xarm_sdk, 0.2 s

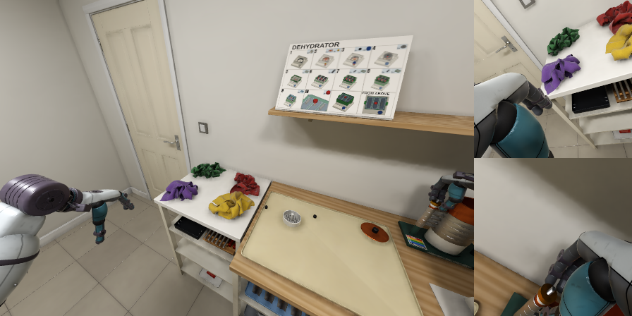R 809 -664 221, 3 -1 -100, 96 -26 3, 32, tips 21 32 153, 33 84 154, 9 84 155. L 418 551 212, 0 0 -100, -98 -18 0, 119, tips 21 14 152, 30 -130 154, 6 -130 154. Base. Camera 135 22 684, 86 22 -47, 25 -97 0
right.set_servo_cartesian([809.1, -664.4, 220.9, 178.1, 0.2, 74.7])
right.set_gripper_position(228)
right.move_thumb(21.4, 31.7, 153.2)
right.move_index(33.2, 83.8, 154.4)
right.move_middle(9.0, 84.2, 154.5)
left.set_servo_cartesian([418.1, 551.2, 211.6, -179.9, 0.3, -79.8])
left.set_gripper_position(850)
left.move_thumb(21.4, 13.5, 151.9)
left.move_index(29.9, -129.6, 153.6)
left.move_middle(5.8, -130.1, 154.5)
base.move(0.0, 0.0, 0.0)

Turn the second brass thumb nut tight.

right.set_servo_cartesian([810.3, -656.8, 221.9, 178.1, 0.2, 80.2])
right.set_gripper_position(230)
right.move_thumb(21.7, 32.5, 153.1)
right.move_index(33.2, 83.9, 154.4)
right.move_middle(9.0, 84.5, 154.6)
left.set_servo_cartesian([418.2, 551.4, 211.5, -179.9, 0.2, -79.8])
